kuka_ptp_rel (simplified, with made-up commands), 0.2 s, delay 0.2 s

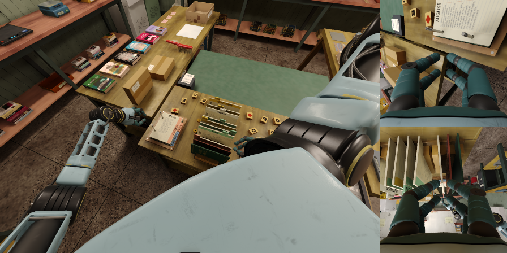R joints -39 116 -65 130 78 55 -117, 176 -332 177, 56 48 -68, -62 78 4, 12, tips 19 -14 131, 19 14 131, -19 14 131, -19 -14 131. L joints 41 10 -43 62 -125 59 160, 596 2 148, 27 -54 -80, -63 53 -57, 11, tips 19 13 131, 19 -14 131, -19 -14 131, -19 14 131. Torso joints 915. Base. Head -30 60. Camera 111 -35 738, 43 -25 -87, -50 -87 0

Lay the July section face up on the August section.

R: PTP_REL {A1 0.03, A2 -0.09, A3 0.01, A4 0.11, A5 0.14, A6 -0.10, A7 -0.23}
R: GRIP(12.4)
L: GRIP(11.3)
